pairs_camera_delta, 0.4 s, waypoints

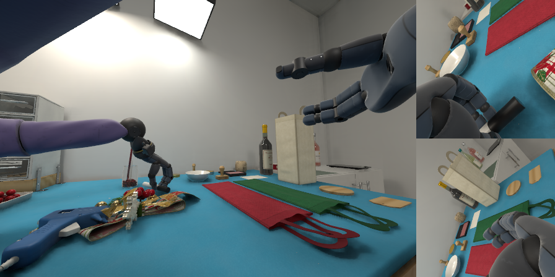R 136 -62 202, -64 13 76, 72 45 53, 83, tips 17 -11 104, 26 92 107, 7 92 107. L -166 159 467, -8 100 -4, -57 -8 -82, 13, tips 17 -25 105, 26 -54 106, 7 -54 106. Camera 145, 0 -100 8

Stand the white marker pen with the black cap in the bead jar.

R: position x=+0 y=+0 z=+0 rotation rx=+0.1 ry=+0.0 rz=+0.0 | L: position x=+1 y=+9 z=-1 rotation rx=+0.4 ry=-1.7 rz=+0.2 grip=-12 thumb thumb_x=+1 thumb_y=-13 thumb_z=-4 index index_x=+0 index_y=+10 index_z=-4 middle middle_x=+0 middle_y=+4 middle_z=-1
